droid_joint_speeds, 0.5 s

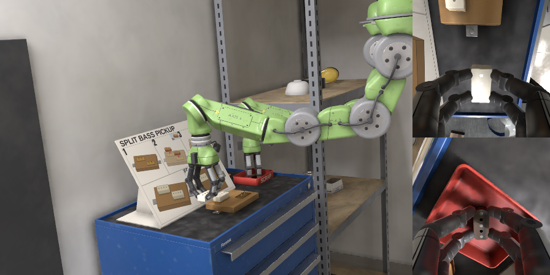R joints 7 5 49 53 129 136 15, 554 -260 983, 0 0 -100, -29 96 0, 14, tips 19 -15 146, 18 15 146, -18 16 146, -18 -16 146. L joints -3 24 48 36 52 -138 34, 622 170 1051, 0 0 -100, -93 36 0, 22, tips 18 19 145, 18 -19 145, -18 -19 145, -18 19 145. Torso joints 832. Base. Camera 227 1499 1484, 27 -94 -19, -96 -26 -9

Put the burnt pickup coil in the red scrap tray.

[0.00, 0.01, -0.04, 0.00, 0.03, -0.04, 0.02, 0.86, 0.000, -0.023, 0.008, 0.000, 0.035, 0.012, 0.000, 0.034, 0.013, 0.000, -0.035, 0.012, 0.00, 0.00, 0.00, 0.00, 0.00, 0.00, 0.00, 0.95, 0.000, 0.000, 0.000, 0.000, 0.000, 0.000, 0.000, 0.000, 0.000, 0.000, 0.000, 0.000, 0.000, 0.000, 0.000, 0.000]
